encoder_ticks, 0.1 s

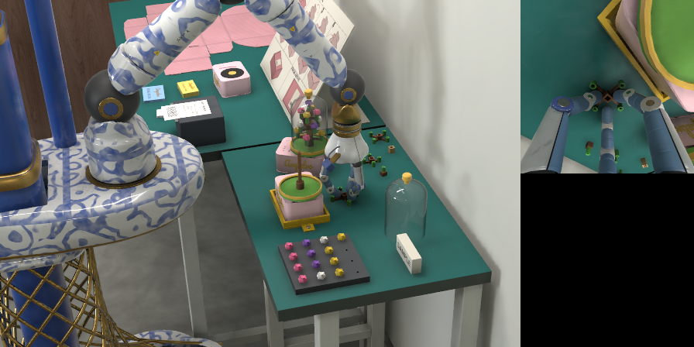R joints 6 42 -3 102 4 37 -121, 527 -67 15, -1 1 -100, -33 95 1, 21, tips 0 -17 147, 16 9 147, -16 9 147. Torso joints 523. Base. Camera 89 -1597 1053, 14 84 -53, 98 -19 -5
2114,2531,2011,3203,2094,2464,676,21,0,-17,147,16,9,147,-16,9,147,523,0,0,2048

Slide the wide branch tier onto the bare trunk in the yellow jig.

2114,2531,2011,3203,2094,2464,676,12,0,-15,146,14,8,146,-11,7,147,523,0,0,2048
